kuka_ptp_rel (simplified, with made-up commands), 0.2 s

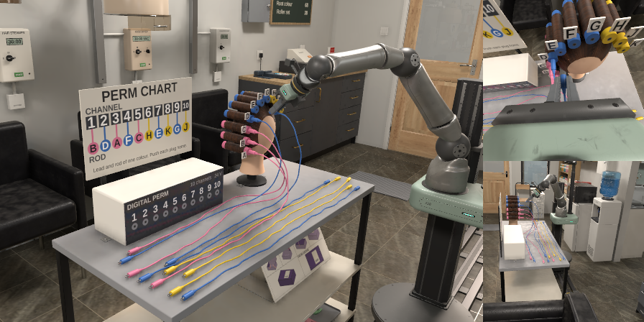R joints 50 33 30 68 -61 71 -99, 533 -467 1119, -3 -71 -71, -100 4 0, 11. Torso joints 438. Base. Camera 1755 364 1429, -74 -59 -32, -63 77 4

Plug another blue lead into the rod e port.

PTP_REL {A1 0.79, A2 0.69, A3 0.31, A4 -1.25, A5 0.26, A6 -0.84, A7 -2.64}
GRIP(0.0)
